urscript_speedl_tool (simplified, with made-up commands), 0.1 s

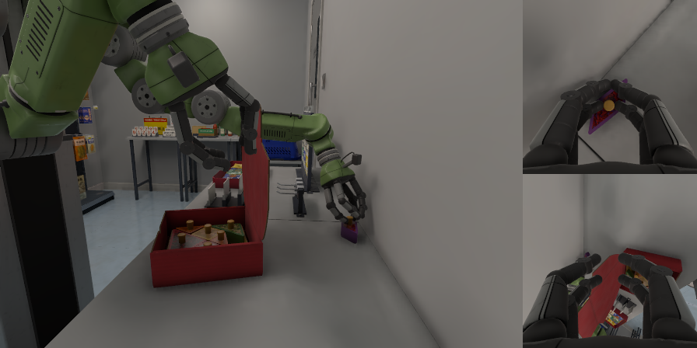R -39 54 384, 44 85 29, -85 50 -17, 24, tips 18 -20 146, 18 20 147, -18 20 147, -18 -20 146. L 238 265 682, 33 82 -47, -82 0 -57, 0, tips 18 7 147, 18 -6 147, -18 -17 146, -18 15 146. Base. Camera 1083, 0 23 97, 100 -1 0

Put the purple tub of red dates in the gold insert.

right: speedl(in_tool([0.000, 0.000, 0.000, 0.00, 0.00, 0.00]), a=5)
right: rq_move(207)
right: set_thumb([0.000, 0.000, 0.000])
right: set_index([0.000, 0.000, 0.000])
right: set_middle([0.000, 0.000, 0.000])
right: set_ring([0.000, 0.000, 0.000])
left: speedl(in_tool([0.000, 0.000, 0.000, 0.00, 0.00, 0.00]), a=5)
left: rq_move(255)
left: set_thumb([0.000, 0.000, 0.000])
left: set_index([0.000, 0.000, 0.000])
left: set_middle([0.000, 0.000, 0.000])
left: set_ring([0.000, 0.000, 0.000])
set_base([0.000, 0.000, 0.00])
